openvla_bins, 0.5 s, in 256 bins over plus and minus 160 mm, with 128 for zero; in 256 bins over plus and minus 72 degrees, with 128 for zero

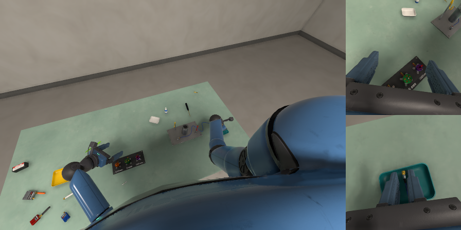R 402 102 1037, 54 31 78, 32 78 -53, 20. L -344 202 759, 36 -17 92, 87 40 -27, 94. Base. Camera 944, 0 -56 -83

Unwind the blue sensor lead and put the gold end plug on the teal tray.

127 118 108 128 128 128 66 128 128 128 128 128 128 255 128 128 128
